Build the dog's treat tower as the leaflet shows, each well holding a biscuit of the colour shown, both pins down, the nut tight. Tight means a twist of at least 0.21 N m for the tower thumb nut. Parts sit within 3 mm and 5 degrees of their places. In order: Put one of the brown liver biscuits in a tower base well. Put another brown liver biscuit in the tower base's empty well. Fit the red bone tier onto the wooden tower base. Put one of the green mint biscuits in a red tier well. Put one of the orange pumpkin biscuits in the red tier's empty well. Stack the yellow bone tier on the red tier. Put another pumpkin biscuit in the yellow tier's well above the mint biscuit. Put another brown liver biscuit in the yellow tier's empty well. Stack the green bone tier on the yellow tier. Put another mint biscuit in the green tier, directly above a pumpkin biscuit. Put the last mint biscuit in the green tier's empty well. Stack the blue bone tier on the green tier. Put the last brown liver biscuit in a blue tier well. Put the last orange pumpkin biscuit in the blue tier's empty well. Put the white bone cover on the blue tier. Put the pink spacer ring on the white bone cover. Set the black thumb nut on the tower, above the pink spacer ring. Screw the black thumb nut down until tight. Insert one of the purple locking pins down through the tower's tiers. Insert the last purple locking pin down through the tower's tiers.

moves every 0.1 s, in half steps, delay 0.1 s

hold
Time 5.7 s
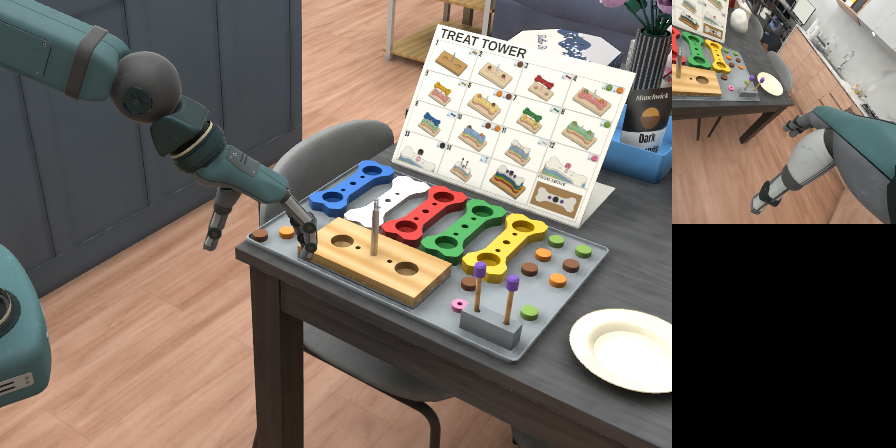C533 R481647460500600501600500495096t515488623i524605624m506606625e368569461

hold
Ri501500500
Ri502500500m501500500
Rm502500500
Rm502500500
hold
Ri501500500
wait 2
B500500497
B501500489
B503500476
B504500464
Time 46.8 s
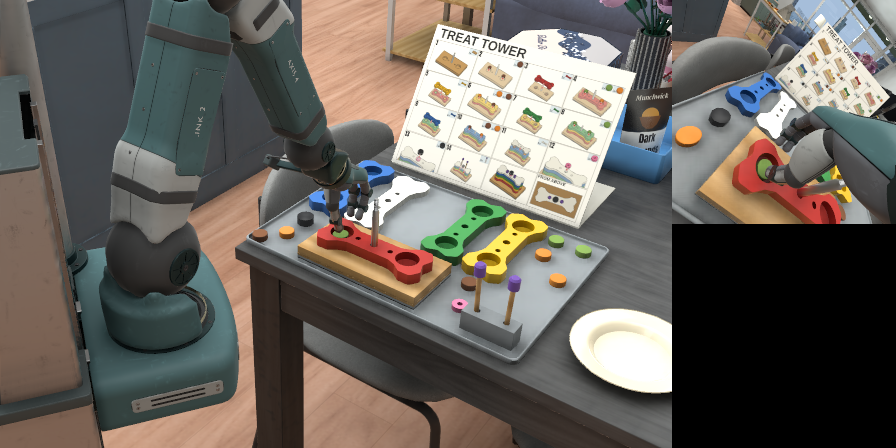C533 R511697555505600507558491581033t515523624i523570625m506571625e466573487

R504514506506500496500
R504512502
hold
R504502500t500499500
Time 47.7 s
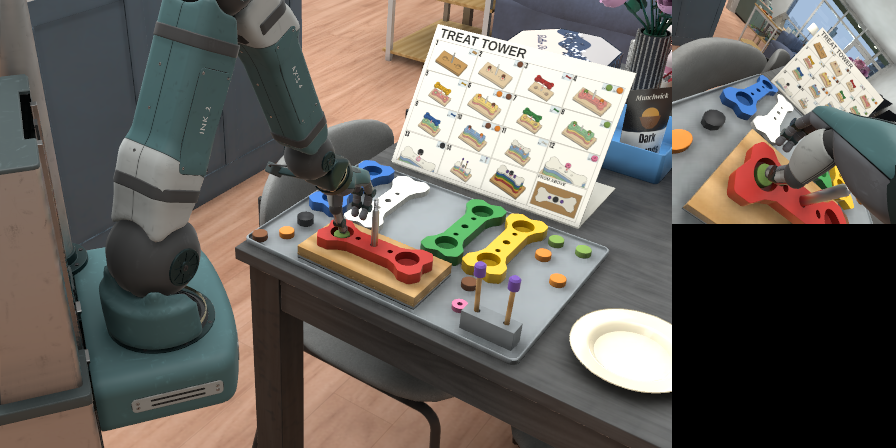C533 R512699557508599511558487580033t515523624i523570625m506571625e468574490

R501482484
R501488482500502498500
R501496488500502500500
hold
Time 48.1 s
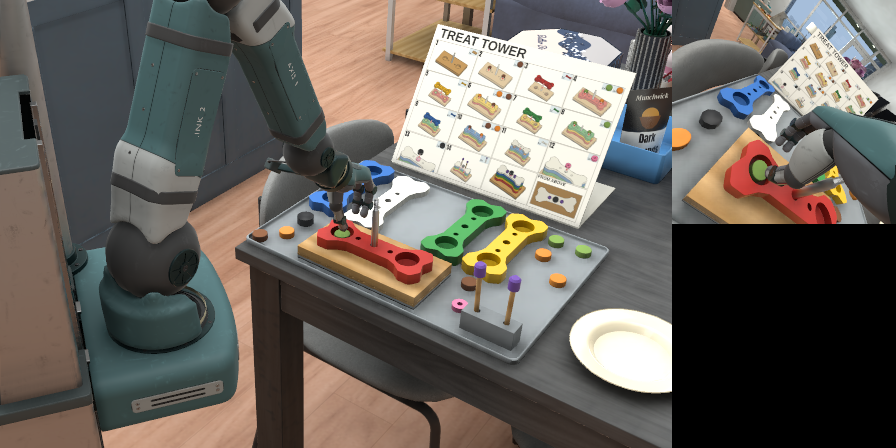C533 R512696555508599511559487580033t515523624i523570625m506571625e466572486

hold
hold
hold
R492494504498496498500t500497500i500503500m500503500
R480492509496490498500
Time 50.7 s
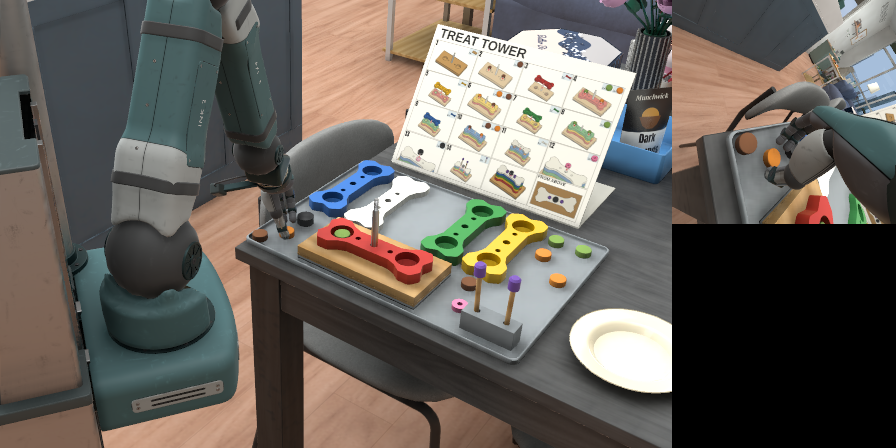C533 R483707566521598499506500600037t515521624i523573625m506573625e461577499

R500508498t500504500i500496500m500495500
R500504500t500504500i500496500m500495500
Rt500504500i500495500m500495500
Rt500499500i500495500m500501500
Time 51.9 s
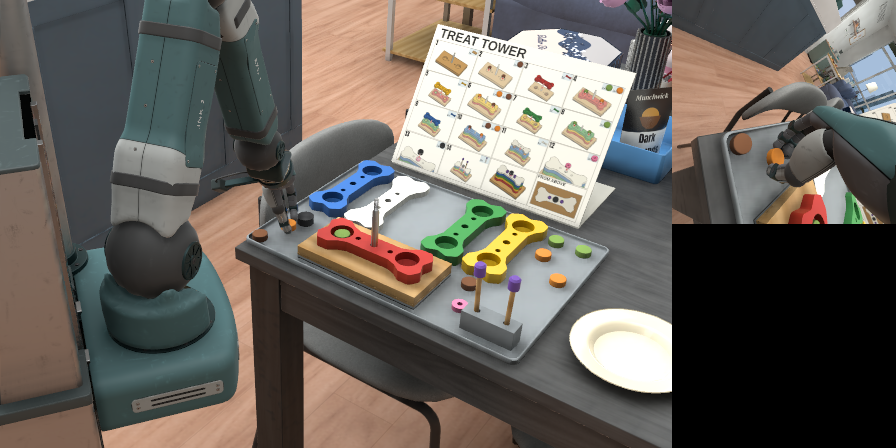C533 R484704566521598499508500600022t515527624i524563626m506565625e461576497

R584454496500520500500m500499500
R598464495500522500500i500496499
R604468493498522500500
R607468491498522500500
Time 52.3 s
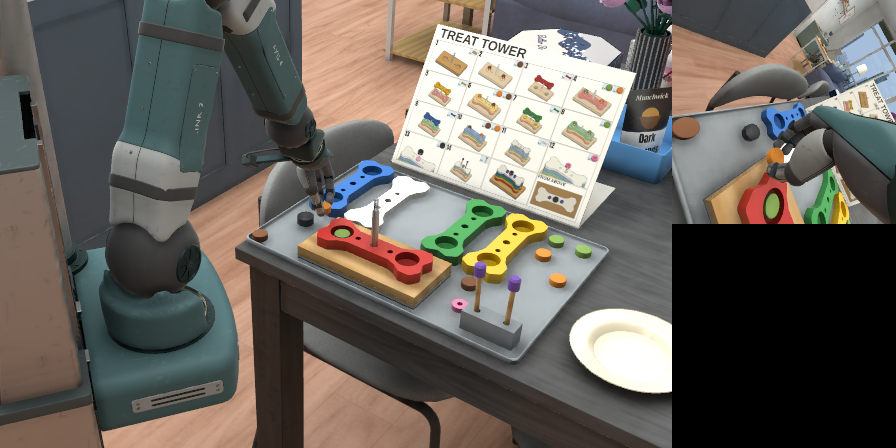C533 R499696565520598496520500598022t515527624i524563626m506565625e463573490

R607470489500522500500t501505499m500498499
R605472483500522498500t501506499i499496499
R602476469500522498500
R593482450500522498500
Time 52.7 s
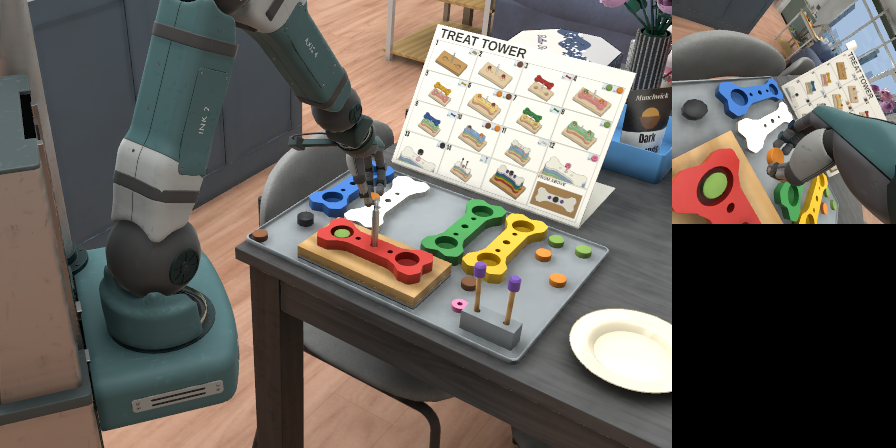C533 R523688563519598492537500593022t515527624i524563626m507565625e468574489

R570496427500522498500
R543510408500520500500
R519518403500518500500
R507522408500516500500
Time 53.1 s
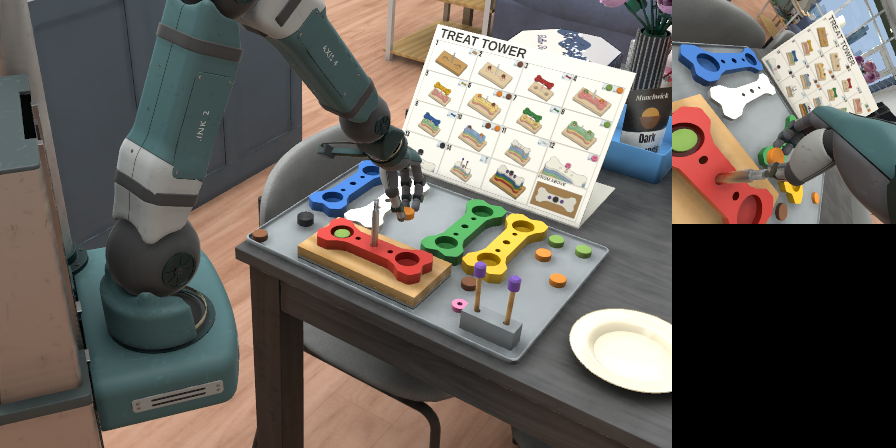C533 R535688547517598490551500586022t515527624i524563626m507565625e471573484

R502526426500512500500
R501530448498508500500
R501532472498504500500t501505499
R503532488t501504499i499497499m500499500
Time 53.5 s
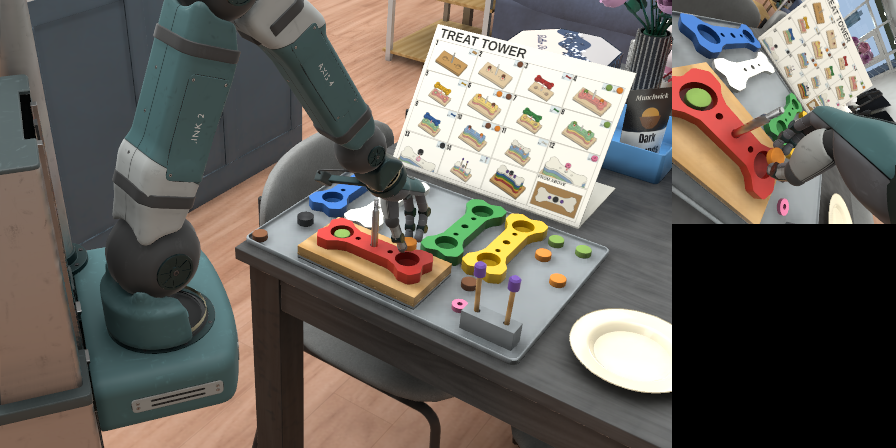C533 R535693534517598488558500581022t515527624i524563626m507565625e470572480

R502520494
hold
hold
hold
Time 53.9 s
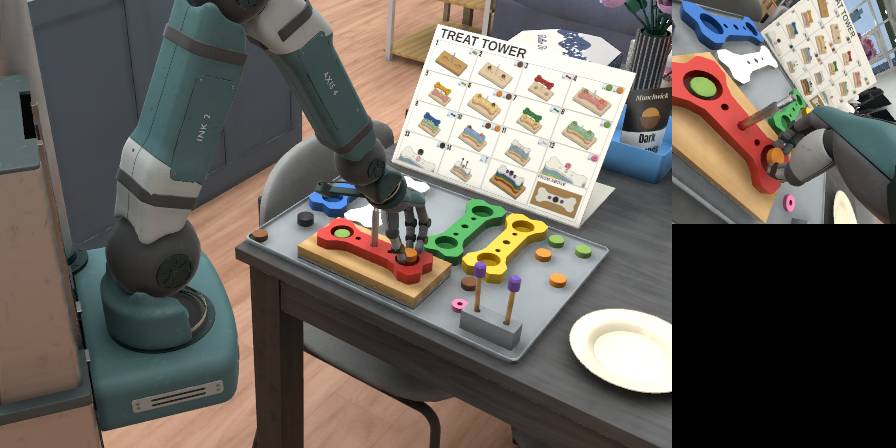C533 R535698533517598487559500581022t515527624i524563626m507565625e473573482

hold
Rt501502500i500498500
Rt499500500i500499500m500499500
Rt500498500i500502500m500502500
Rt500496500i500505500m500505500
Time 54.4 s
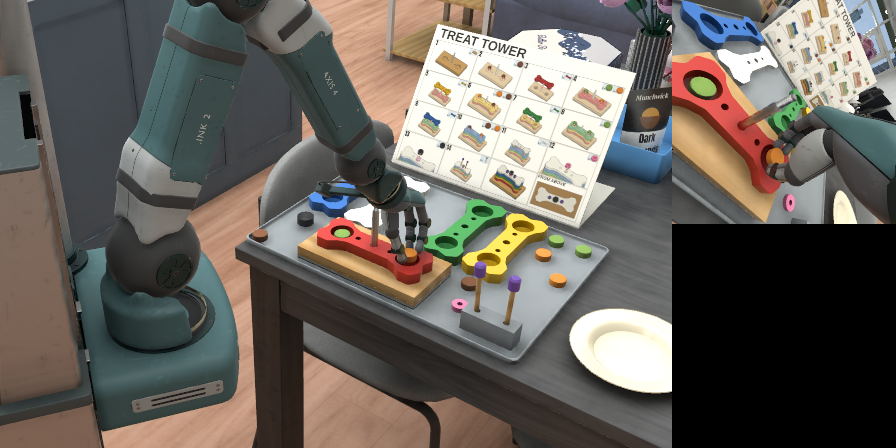C533 R535698533517598487558501581023t515526625i524564626m507565625e473573482

Rt500495500i500508500m500507500
Rt500497500m500504500
Rt500499500i500503500m500502500
hold
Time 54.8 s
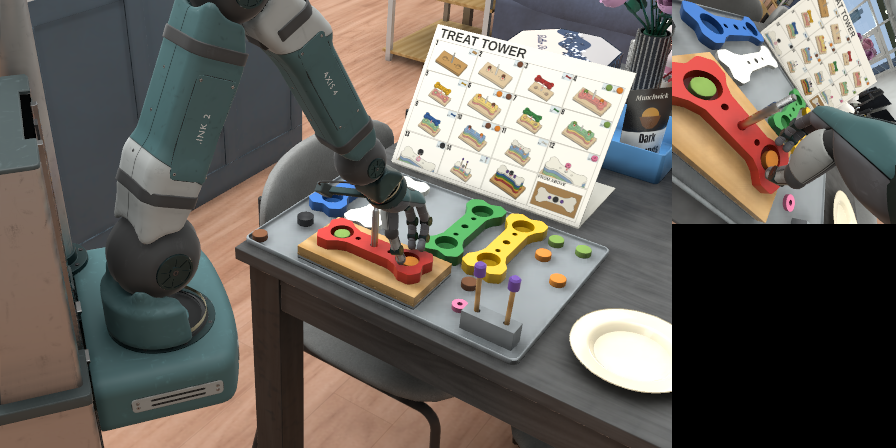C533 R535698533517598487558501581034t514522625i524571626m507571625e473573482

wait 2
R504496502504506500500t501501500
R508492502508512502500
R512494503512516503500
R512498503512516503500
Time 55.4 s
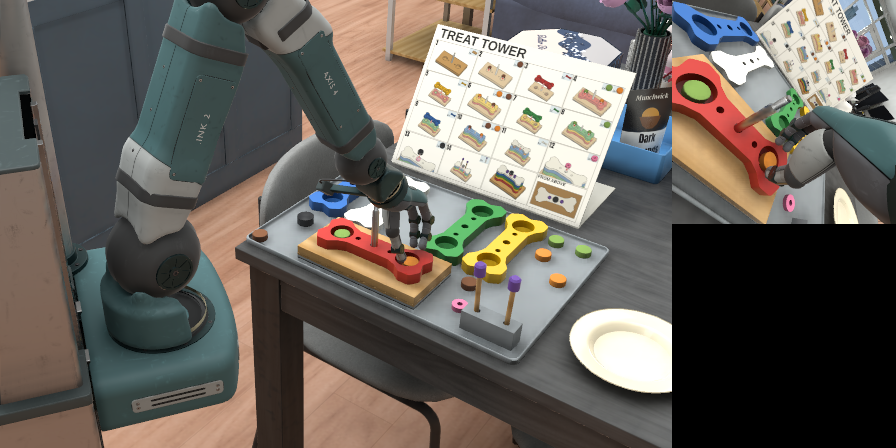C533 R536697533516598489561499579034t515522625i524571626m507571625e473573482

R514500503512516503500
R514500503514518503500
R514500503514518503500
R514500503514516503500
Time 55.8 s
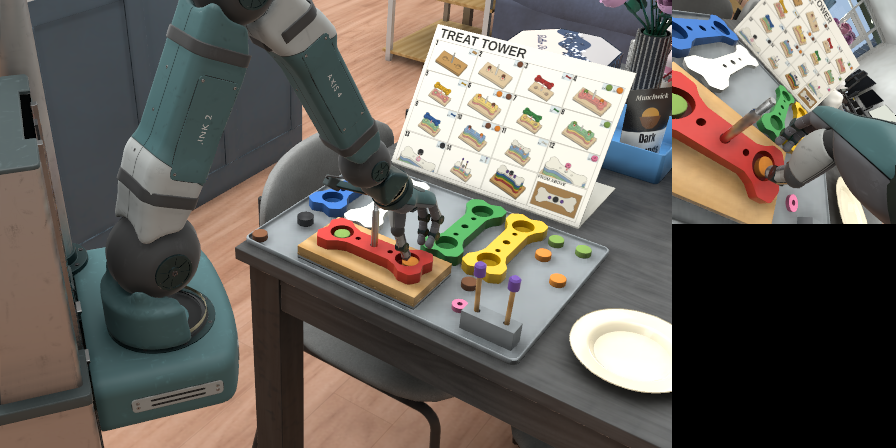C533 R539697534512599497571493570034t515523625i524571626m507571625e475574482

R514500503514514501500
R512502503514514501500
R508508500510510500500
R504514500
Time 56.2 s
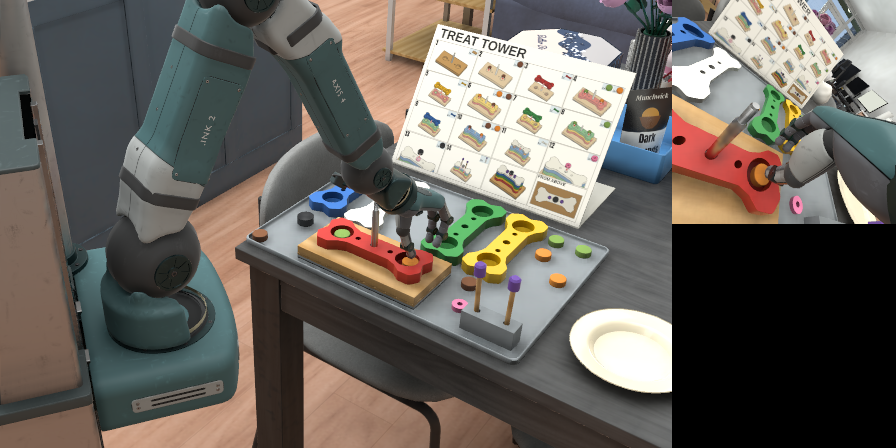C533 R542697535511599506579487560034t515523625i524571626m507571625e476574483

R500510502
R494504502
R492502502
R494502502500498500500t500499500
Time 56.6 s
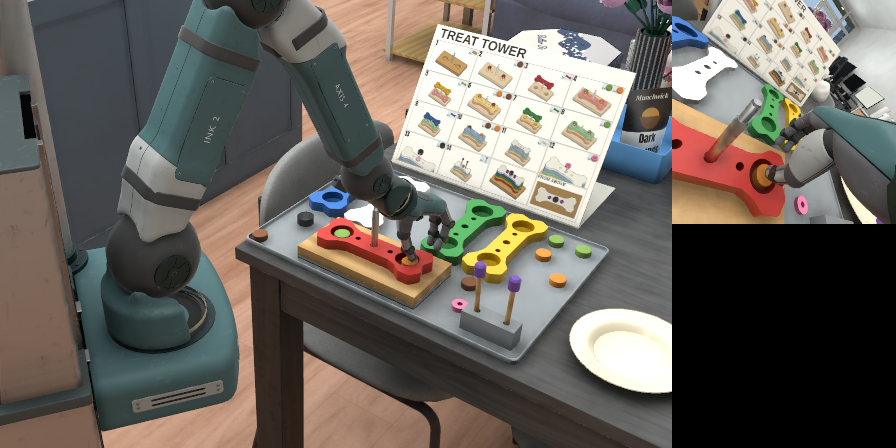C533 R542698536511599508580486559033t515523625i524571626m507571625e478575484

hold
R498500500
R500492496502502500500
R500482490
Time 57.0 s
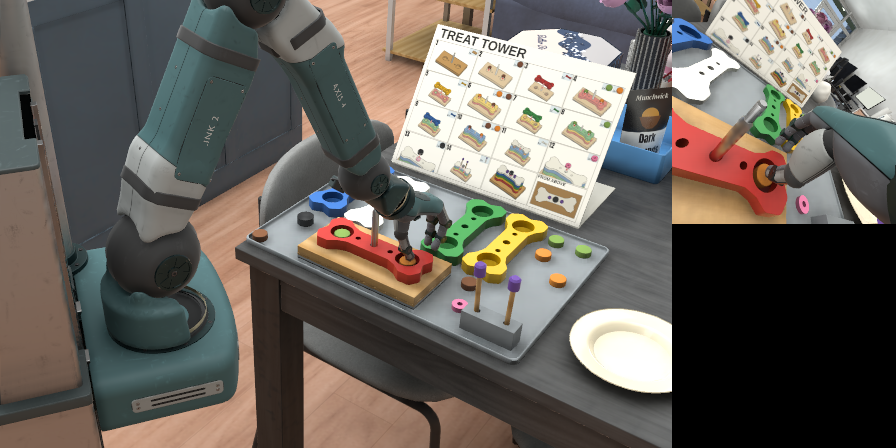C533 R541699536511599508579486559033t515523624i524571626m507571625e478575484

R501482484500502500500
R503488482500504500500
R503494488
hold
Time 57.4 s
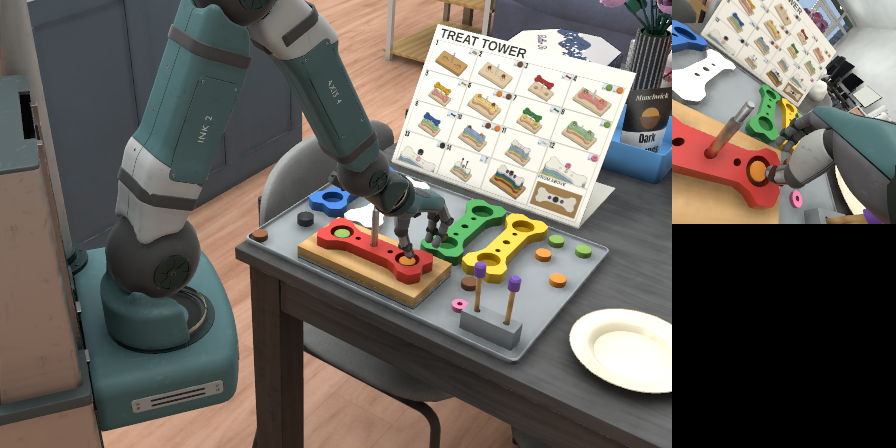C533 R541696533511599508581486557034t515523624i524571626m507571625e475574481

hold
hold
hold
hold
R513496511498498500500t500505500i500493499m500495500
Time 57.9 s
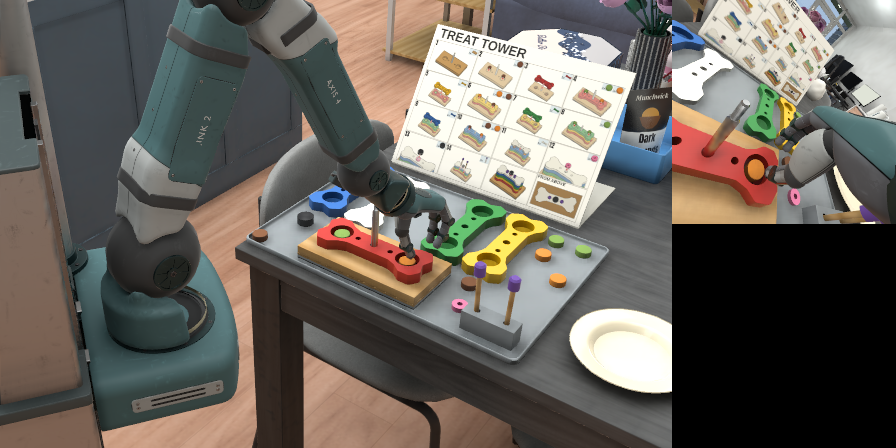C533 R541695533511599508581486557034t515523624i524571626m507571625e475573481

R529494523494496502500
R550498539492494506500t500505500m500495500
R568504551488494507500m500499500
R577508560486492507500t500505499i499498500m500498499
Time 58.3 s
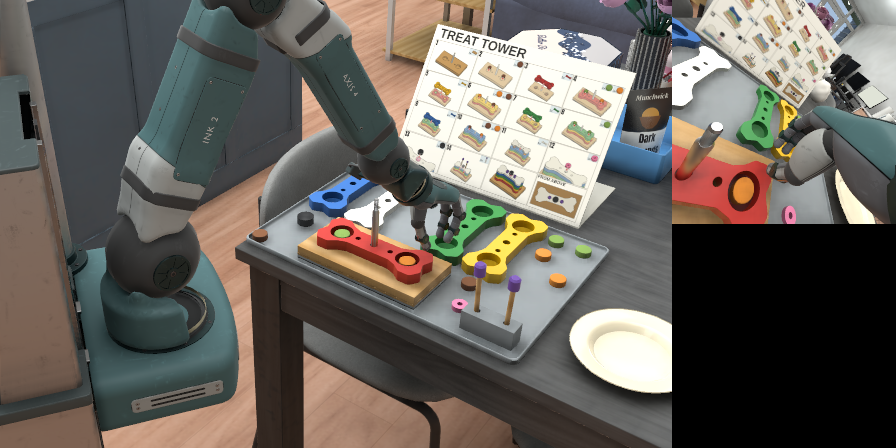C533 R547695537509599505580490559024t515527624i524565625m507566625e478575483

R581508564486490507500t500502499i499500500
R581508566486488507500t500504499i500499500m500497500
R583508566486488505500t500498501i500501501m500500501
R583508566486488505500
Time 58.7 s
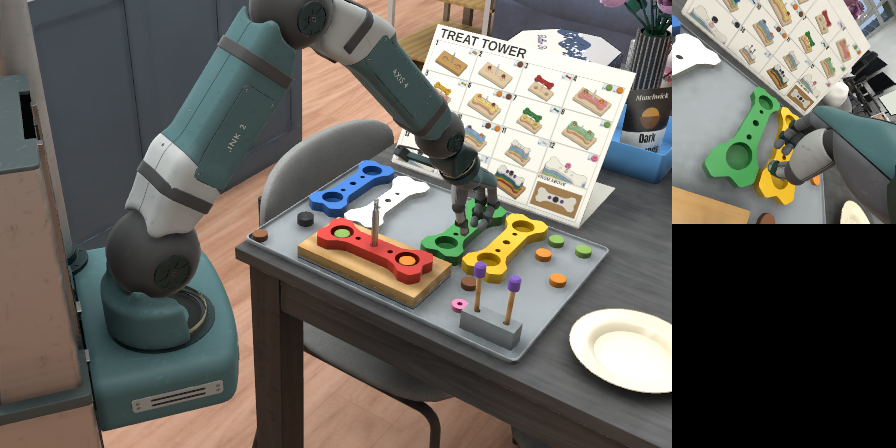C533 R564696550503600494575502566019t515531624i523564625m507564624e490584493

R581508566486486505500i500501500
R581508566486484505500
R583508566486482503500
R577508562488482503500
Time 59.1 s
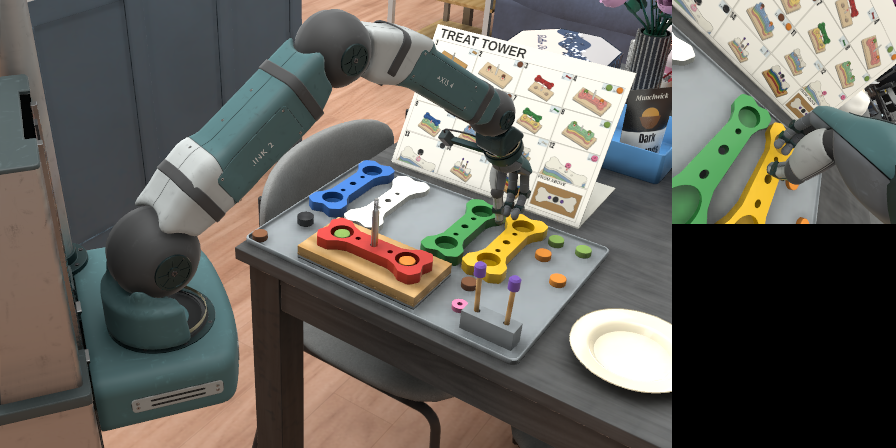C533 R583699565498598481566516573022t515528625i524565625m507565625e503601503

R565508553490484502500
R544514536494488500500
R525516519496494500500
R512510509
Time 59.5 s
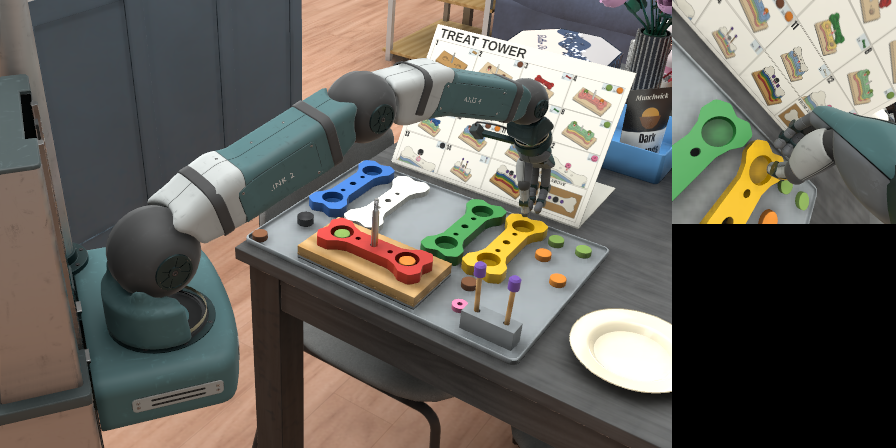C533 R595702575498596473558523578022t515528625i524565625m507565625e513624511

hold
hold
hold
hold
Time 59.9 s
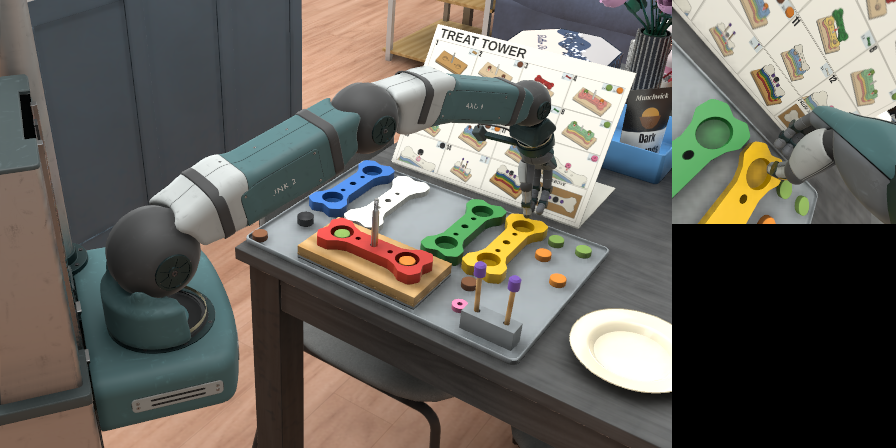C533 R596703575498596473558523578022t515528625i524565625m507565625e514629512

hold
hold
R502500500
hold
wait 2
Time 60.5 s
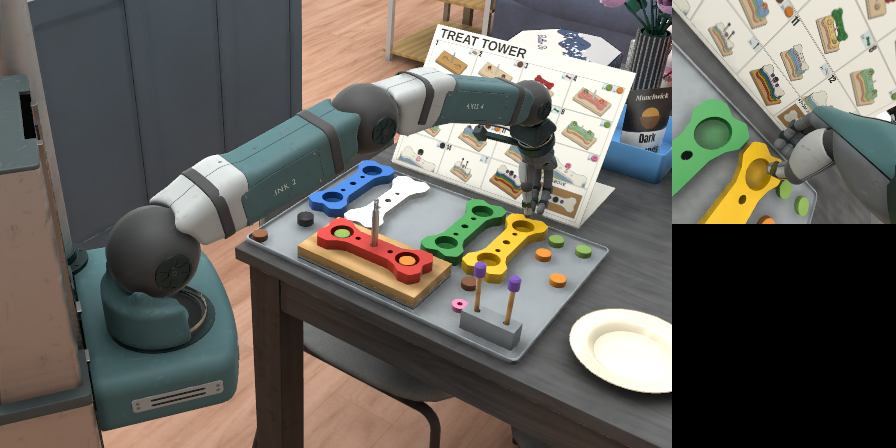C533 R596703575499596473558523578022t515528625i524565625m507565625e514629512

R498512498
R496526496t500507500i500495500m500495500
R496528496
R498524496t500507500i500495500m500495500
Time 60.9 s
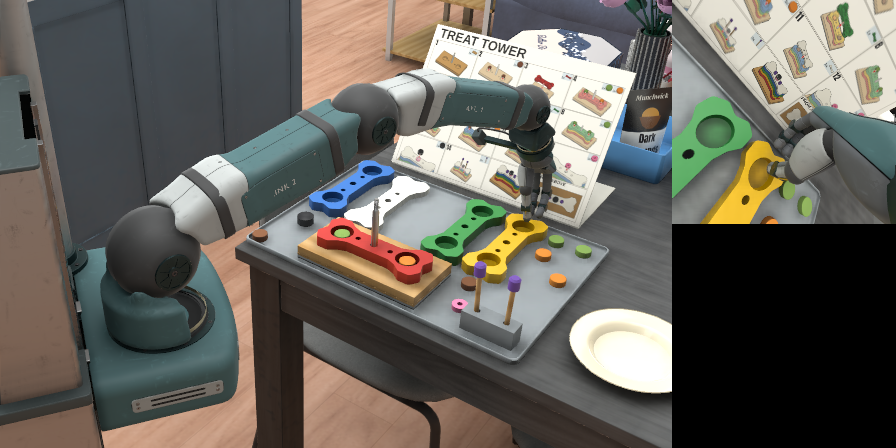C533 R596705575499596473558523578020t515530625i524564625m507564625e514629512

R500514498t500506500i500495500m500499500
R500506498t500504498i500498499m500498499
Rt501513495i499495498m499494497
Rt502520492i498492497m499490496
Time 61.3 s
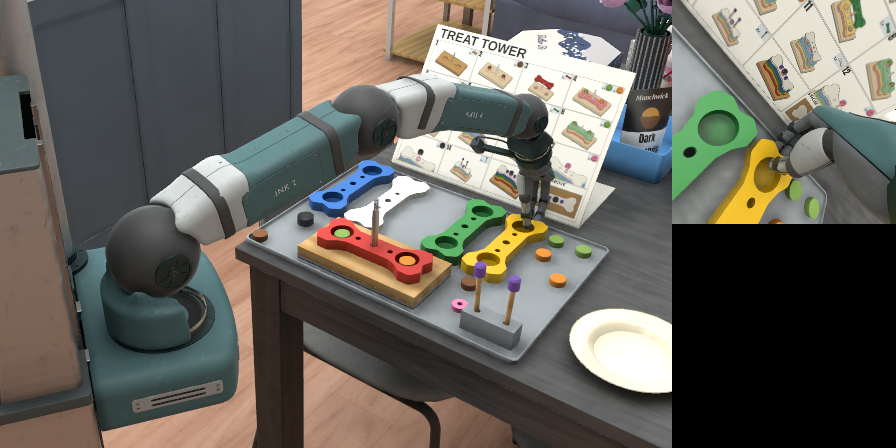C533 R596708575499596473558523578011t515534625i524560626m507560626e514630512

Rt502522491i498490496m499489495
hold
hold
Ri499491497
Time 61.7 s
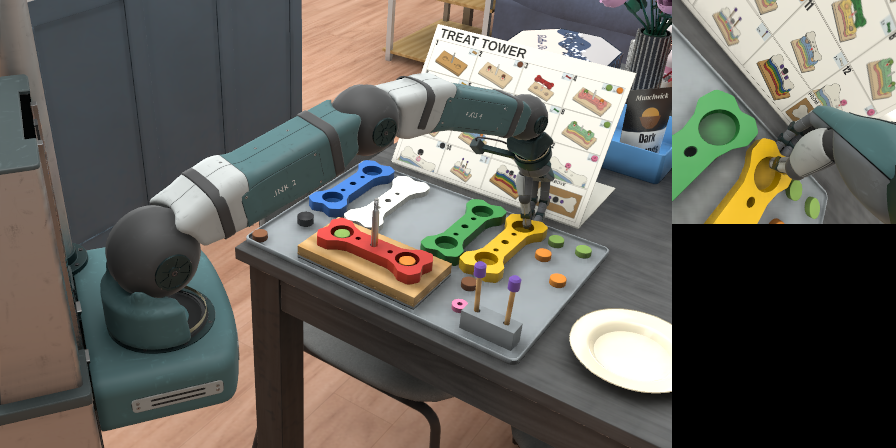C533 R595708575499596473558523578009t516536624i523559625m506559625e514630512

R500500498500500500500
R500498498
R500480500
R498458500
R484434497500498500500
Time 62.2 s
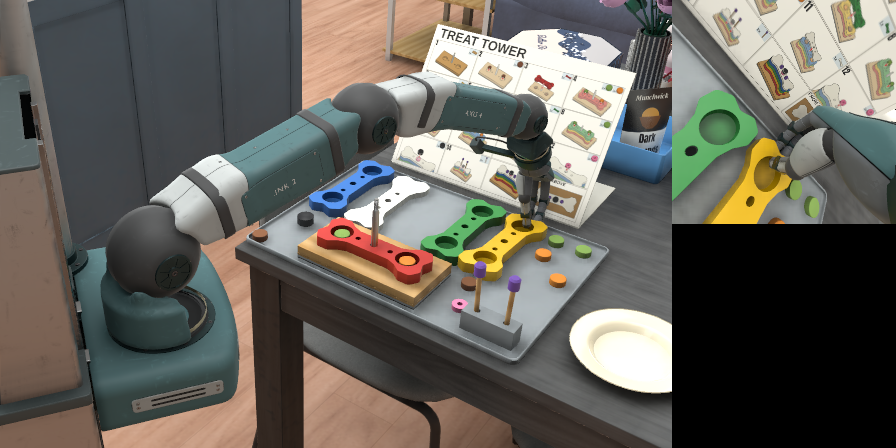C533 R595707575499596473558522578009t516536624i523559625m506559625e514629512

R468420492
R445424487500496500500
R423438484500494500500
R409450481500494500500
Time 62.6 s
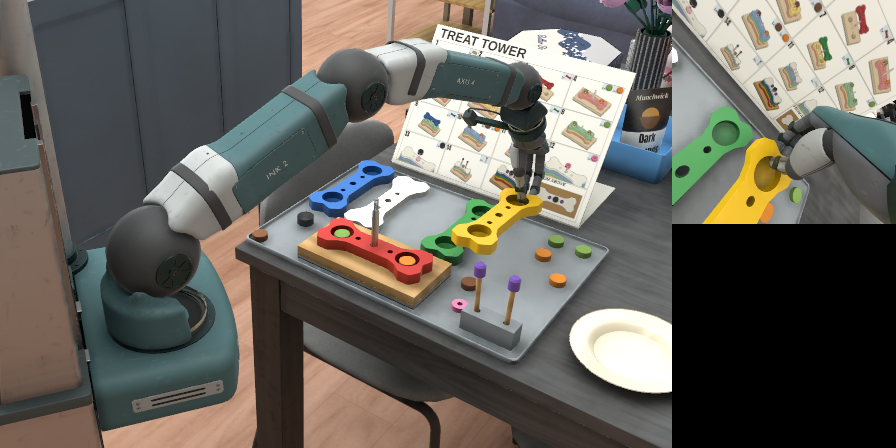C533 R591694574500597474557522579008t516536624i523559625m506559625e508613509

R405458481500494502500
R403462481500492502500
R403462481500492502500
R403462481500492502500t500521492
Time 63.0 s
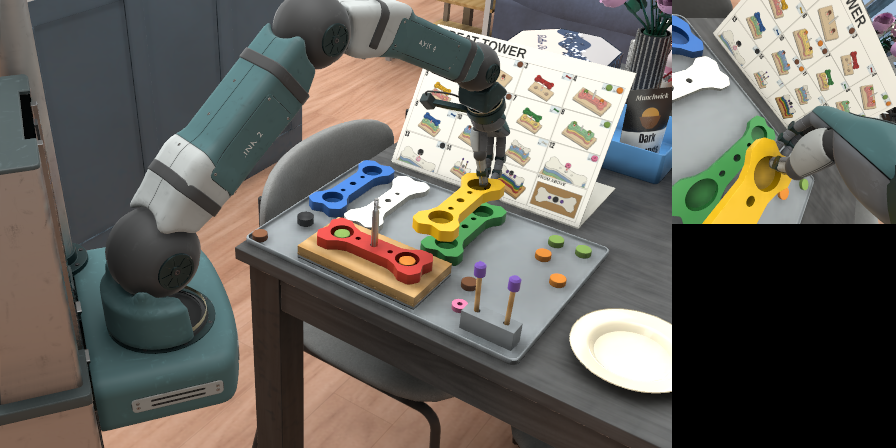C533 R569683569502597475553520582008t516536624i523559625m506559625e494593502

R403462483500490502500
R403462483500490502500
R403462483500490502500
R410462490500490500500
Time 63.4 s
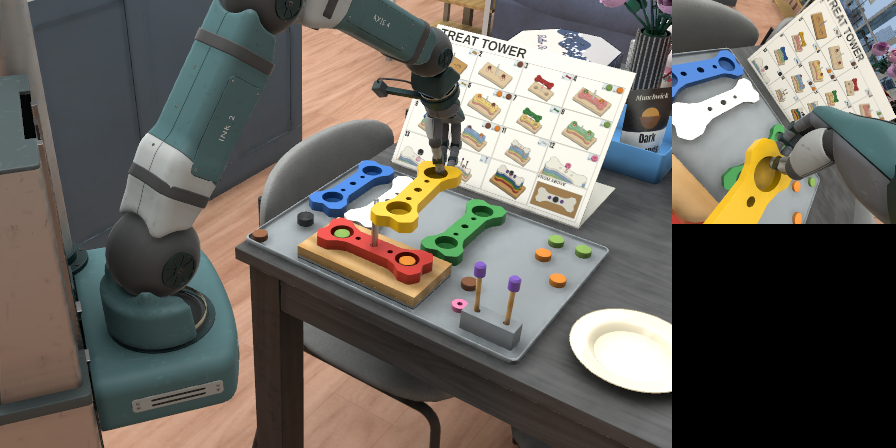C533 R549675565504597476547519586009t516536624i523559625m506559625e480580494

R422470494502490500500
R448492499
R474512503500498502500
R490514504
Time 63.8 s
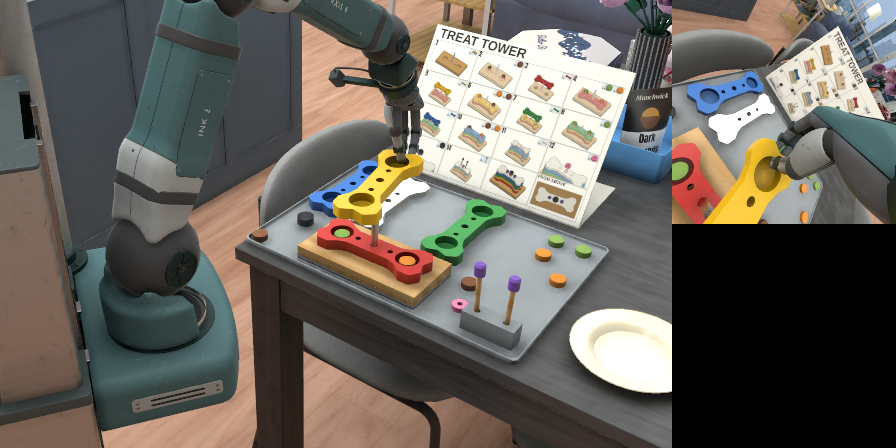C533 R533669563507597478542518589009t516536624i523559625m506559625e470574487

R496506502
hold
hold
hold
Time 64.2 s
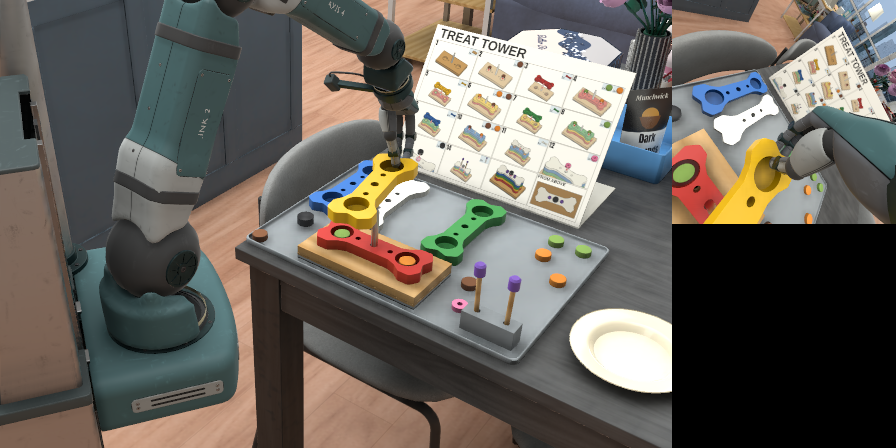C533 R532671563506597478542518589009t516536624i523559625m506559625e470574487

hold
R508500498502502500500
R512502497502506500500
R510502498
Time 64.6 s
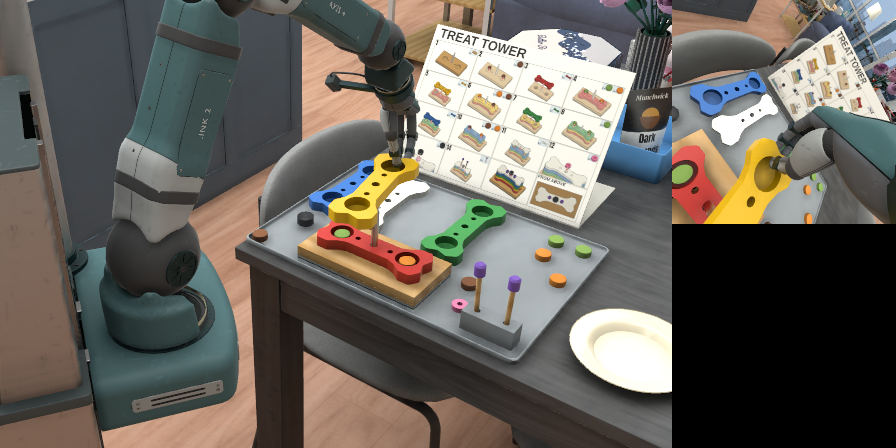C533 R532671563506597478542517589009t516536624i523559625m506559625e470574488

R504502500500502500500
R502510500
R500520498
R500530498
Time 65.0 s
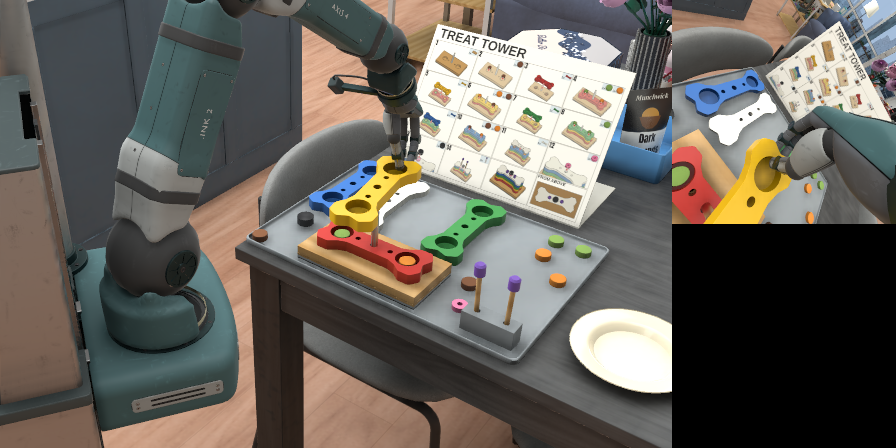C533 R533673563505598479544517588009t516536624i523559625m506559625e471574488

R500534500
R500530500
R500524498
R500512498
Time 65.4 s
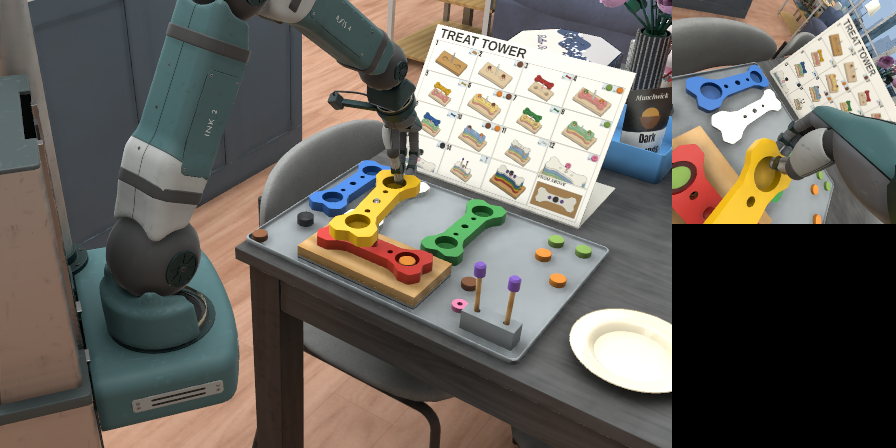C533 R533680563505598479544517588009t516536624i523559625m506559625e473576490

hold
hold
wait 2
R500520500
R500542502
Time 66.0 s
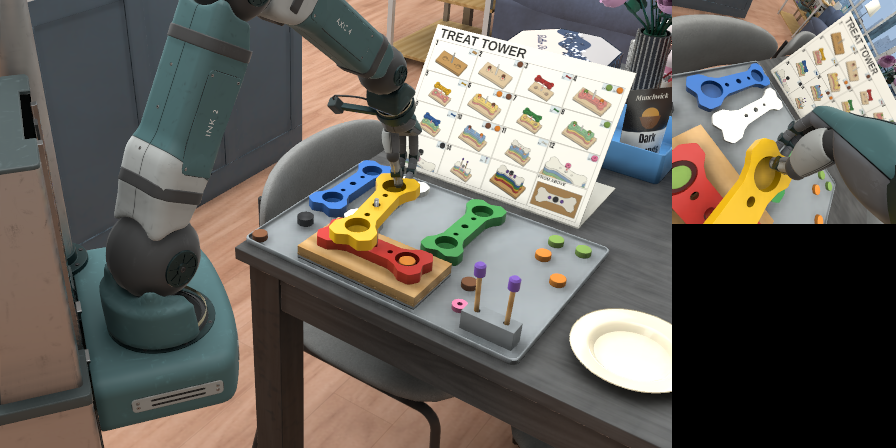C533 R533681563505598479544517588009t516536624i523559625m506559625e473576491

R500558502
R500558500
R500548500t499520492
R500532500498498502500
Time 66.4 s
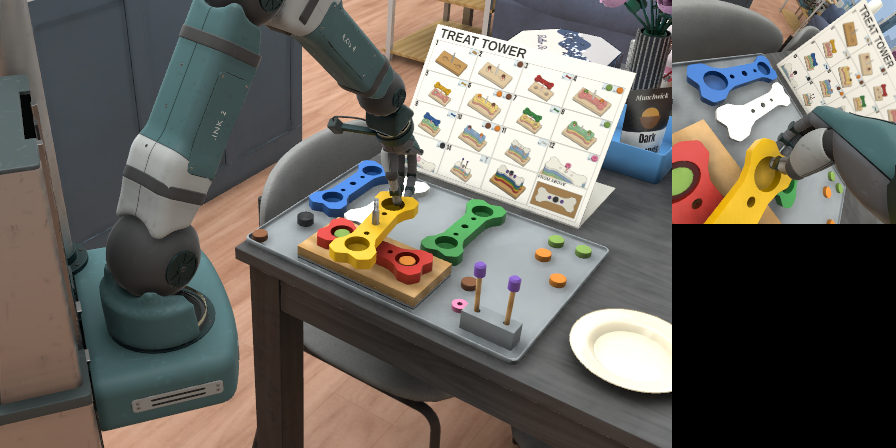C533 R533692563505598479544517588009t515536624i523559625m506559625e477579495

R500516500
R500504500
hold
hold
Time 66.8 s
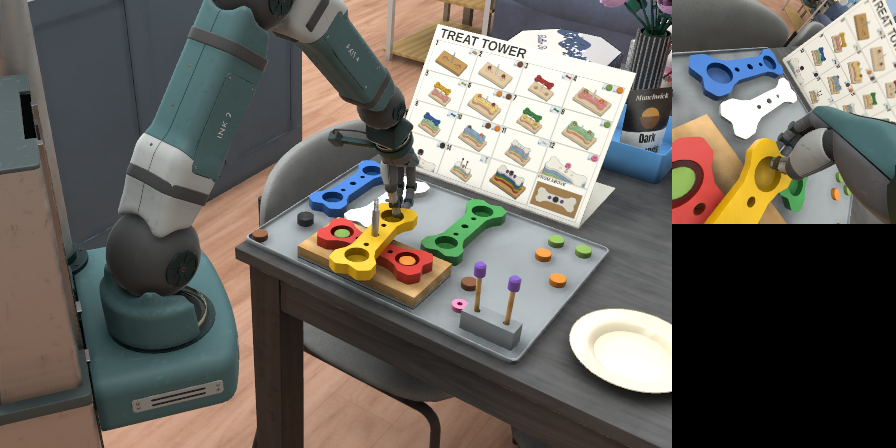C533 R533696563505597478544518588009t515536624i523559625m506559625e479581498

hold
R500500500t500511496i499495498m500495498
Rt501500500i500499500m500499500
Rt500498500i500502500m500502500
Rt500496500i500504500m500505500
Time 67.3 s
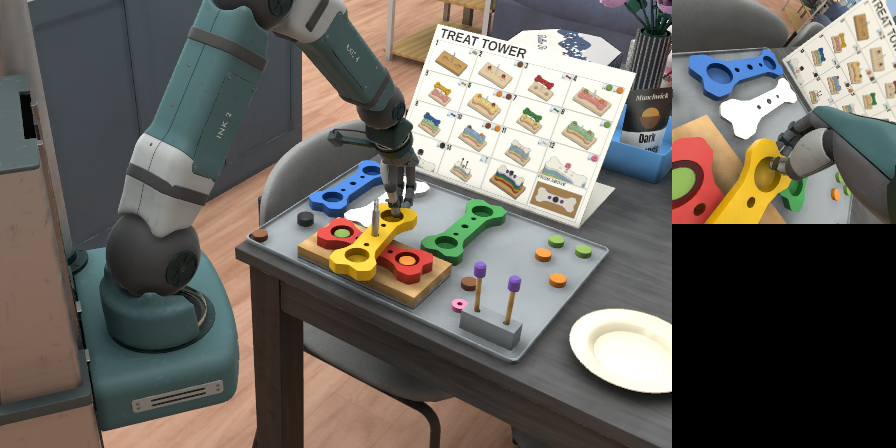C533 R533696564505597478543518588011t516534625i523560625m507560625e479581498

Rt499490500i500510500m500510500
R500500500500500500500t499490499i500510500m500508500
Rt500493500i500505500
Rt500498500m500501500
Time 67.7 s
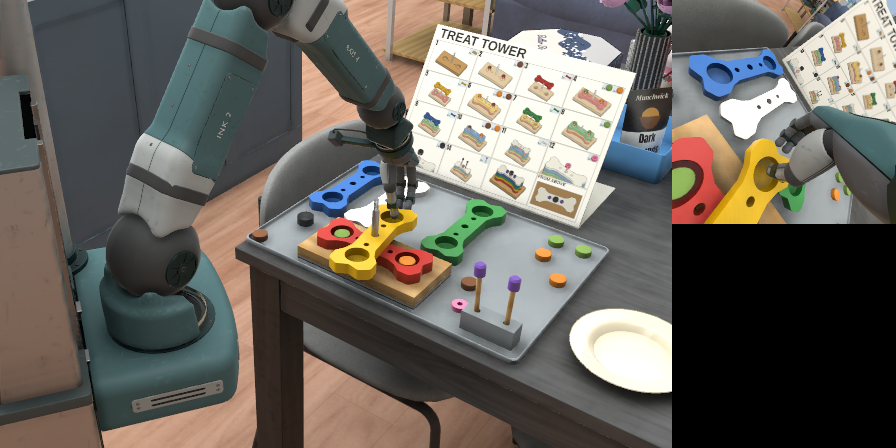C533 R533696564505597478543518588029t515525624i523570625m506569625e479581498

R500500500502502498500t500490500i500509500m500510500
R502504502508504496500t500489500i501511500m500511500
R508506500512508495500
R514506497514512495500
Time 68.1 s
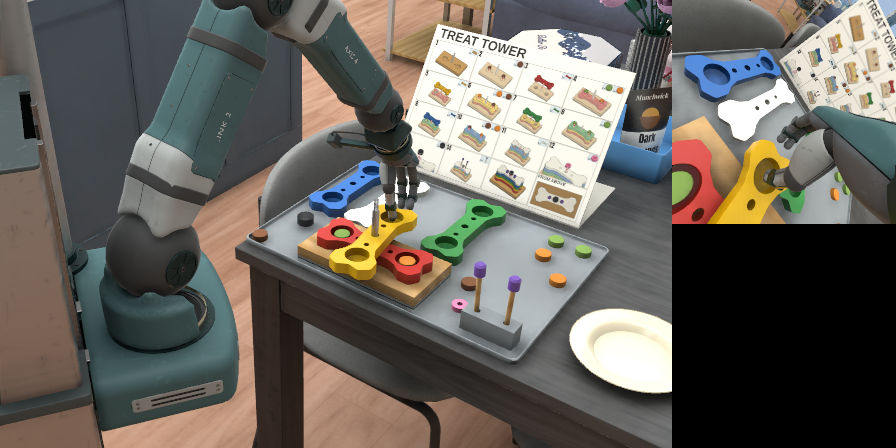C533 R534697564506598481546514588048t515516624i524579625m507578625e479581497

R525504485512516497500i500501500
R533502472508520500500
R536502462506522504500
R532500456504522504500
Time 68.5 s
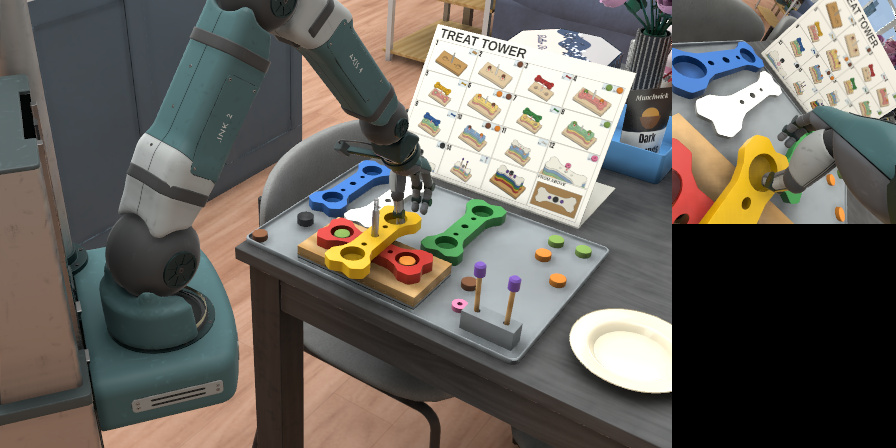C533 R538698561506599488555507583052t515513624i524581625m507580625e480581496

R525500447504522504500
R517500441504522504500
R509500438504522504500
R501500436504522504500
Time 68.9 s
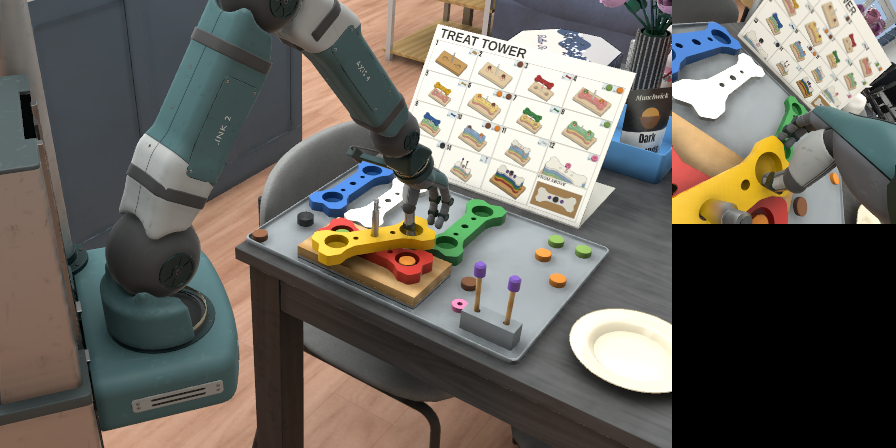C533 R543698549500600491569506572053t515513624i524581625m507580625e481579491

R495500440504520504500
R490498453504516504500
R490500463502512504500
R491502472502508502500
